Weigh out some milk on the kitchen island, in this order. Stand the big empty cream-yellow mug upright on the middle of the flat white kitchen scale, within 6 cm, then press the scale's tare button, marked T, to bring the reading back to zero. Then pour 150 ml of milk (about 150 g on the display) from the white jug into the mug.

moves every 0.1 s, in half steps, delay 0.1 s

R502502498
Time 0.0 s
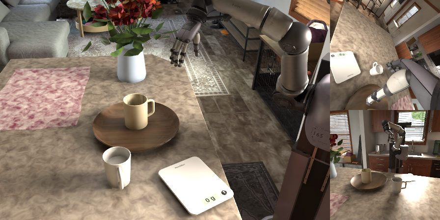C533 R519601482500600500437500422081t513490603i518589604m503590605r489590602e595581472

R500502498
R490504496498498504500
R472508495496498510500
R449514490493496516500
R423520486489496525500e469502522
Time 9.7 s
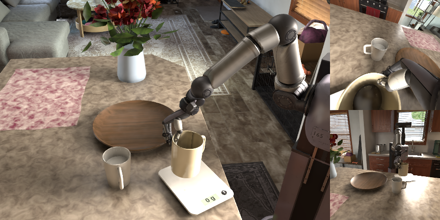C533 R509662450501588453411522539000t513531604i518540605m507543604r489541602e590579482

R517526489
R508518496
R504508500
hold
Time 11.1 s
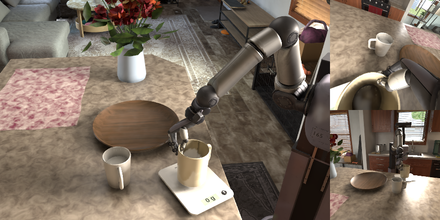C533 R512666448502588453410523538000t513531604i518540605m507542604r491540602e589580481

R504508504506500496500
R502510506508500496500
R502510504
R502510504
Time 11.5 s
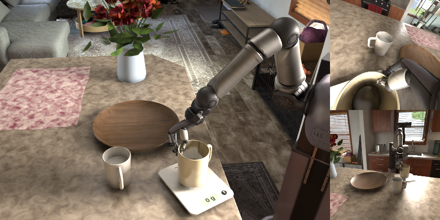C533 R512668449504590456411523539000t514531604i518541605m507542604r491540601e589580479

R504512502
R504512502500500498500
R504510500
R502506500
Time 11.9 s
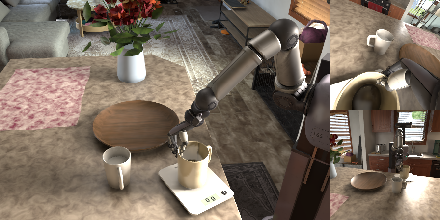C533 R512670449504590457411523539000t514531604i518541605m507542604r491540601e588581478

hold
hold
R502498500
hold
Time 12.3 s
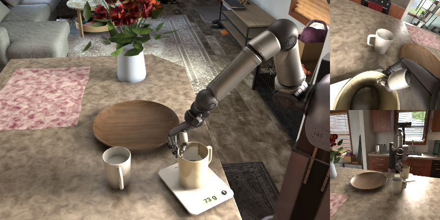C533 R512670449504590457411523539000t515531604i518541605m506542604r491539601e588581479

hold
hold
hold
hold
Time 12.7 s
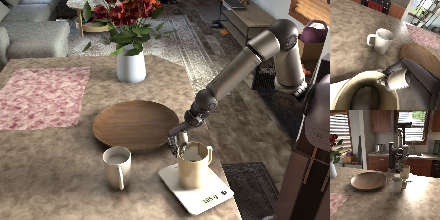C533 R512670449504590457411523539000t515531604i518541605m506542604r491539601e588581479

R502502500500500500500t504526487i498485492m498494496r500497498
Rt501505499i500497499m499499500r500499500
Rt500499500i500501500m501501500r500501500
Rt500498500i500502500m501502500r500503500
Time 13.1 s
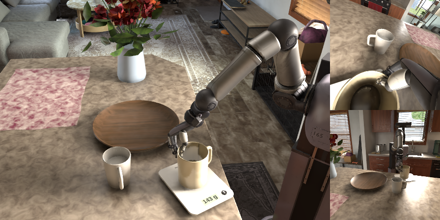C533 R512670449504590457411523539000t514529604i518541605m506543604r491540601e588581478

R502502498t501498499i500504500m501504500r500504500
Rt501496499i500509500m501507500r501509500
Rt500489500i500516500m500513501r500512500
Rt499491500
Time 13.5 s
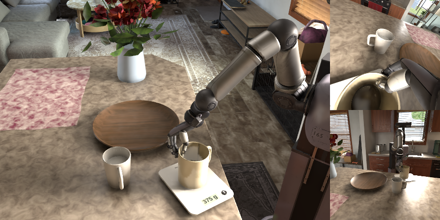C533 R512670449504590457411523539010t515525604i518547605m507548604r491546601e588581479

Rt498496500m498508500r498510501
Rm498503500r499507501
Rr499505501
Rm498501500e499496514
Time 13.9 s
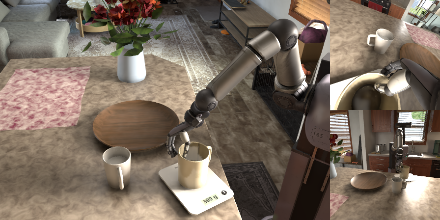C533 R512670449504590457411523539027t513519604i518559605m505558605r490558602e588581478

Re493494526
Re488494535
Re486494539
Re486496541
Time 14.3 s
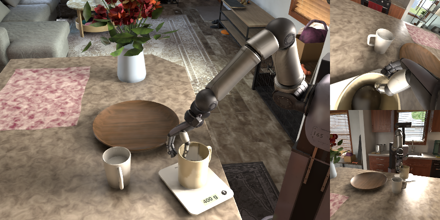C533 R512670449504590457411523539027t513519604i518559605m504559605r490559602e586581483

Re484498545
Re482500547
R502496500e484500547
R502488500e492496542
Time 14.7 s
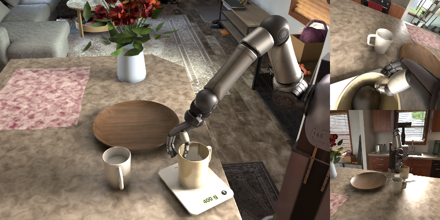C533 R512670449504590457411523539027t513519604i518559605m504559605r490559602e583581489

R502472500e502494538
R502450498e512488541
R504430494502500502500e520486541
R505416486504502504500e530484531
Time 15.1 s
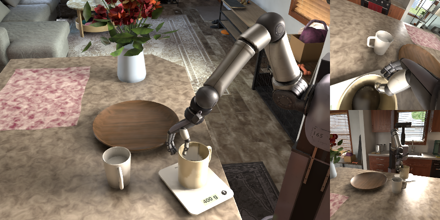C533 R512665449504590457411523539027t513519604i518559605m504559605r490559602e584579495

R515416475510504506500
R528430465518508507500
R546454456527512511500
R562480453533514514500
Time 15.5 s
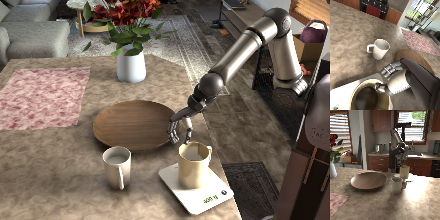C533 R514652445500593463411518543027t513519604i518559605m504559605r490559602e591577492

R574498452539516518500
R580508454541518518500e583510400
R582512454543518520500e572518410
R580514454543518520500e552522427
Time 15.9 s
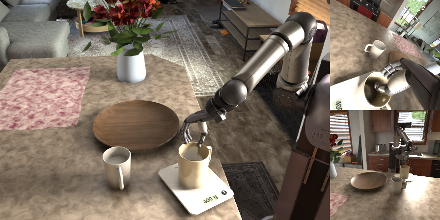C533 R525651438489598483415499553027t513519604i518559605m504559605r490559602e605577475

R578516456541518518500e537526436
R576520458539518518500e519528445
R570534464535516516500e502528450
R559558475529512513500e484530453
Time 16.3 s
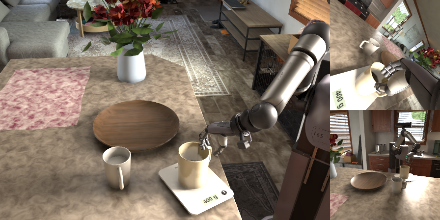C533 R537653432478597508422478559027t513519604i518559605m504559605r490559602e610582464

R545584486520508509500e464532458
R532610498514506505500e440536463
R522622505e424540468
R514620507e432542469
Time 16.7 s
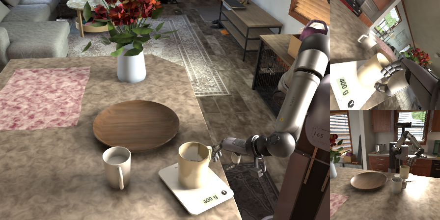C533 R544667430474594521427466559027t513519604i518559605m504559605r490559602e602588457

R510602507e452540470
R506574504e475532475
R504546502e489520483
R502524502500500502500e498510492
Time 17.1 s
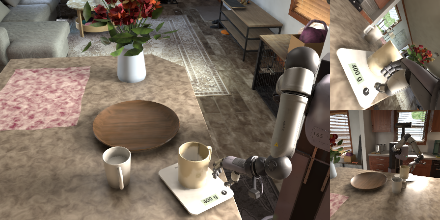C533 R546682431474594522427466559027t513519604i518559605m504559605r490559602e595594453

hold
hold
R502502500
hold
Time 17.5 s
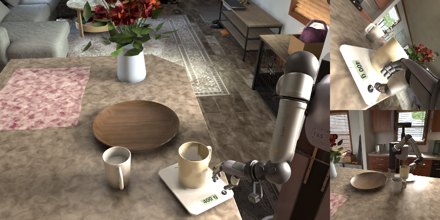C533 R546684431473594522427465559027t513519604i518559605m504559605r490559602e595595452

hold
R502504500
R500510502
R500514502
R500516502
R500516500
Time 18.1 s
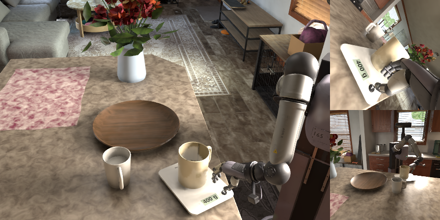C533 R545686432473594522427465559027t513519604i518559605m504559605r490559602e595596451

R500516500
R500516500
R500516502
R502518502
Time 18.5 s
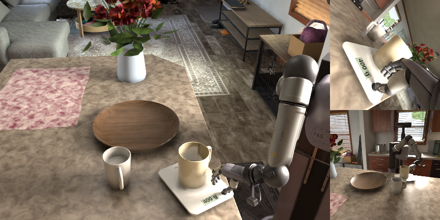C533 R545688432473594522427465559027t512520604i518559605m504559605r490559602e595597450

R502520502t500501501
R500502500t500500501
R498500502
Rt499496501
